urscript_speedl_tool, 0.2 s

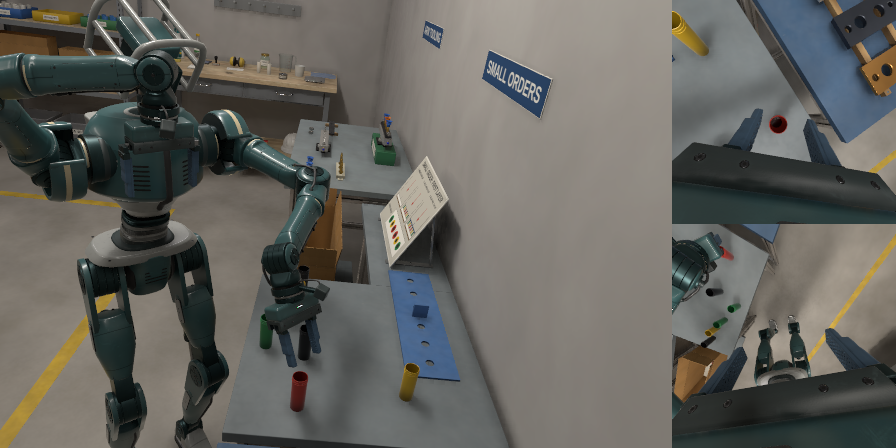R -285 384 867, 0 100 0, -77 0 -64, 110. L 15 707 804, 33 89 -33, -70 -1 -71, 58. Base. Camera 1685, 5 44 90, 99 -12 0

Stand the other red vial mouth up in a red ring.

speedl(in_tool([0.000, 0.000, 0.000, 0.00, 0.00, 0.00]), a=5) # right
rq_move(0) # right
speedl(in_tool([-0.046, -0.009, 0.100, 0.00, 0.00, 0.00]), a=5) # left
rq_move(120) # left
set_base([0.000, 0.000, 0.00])
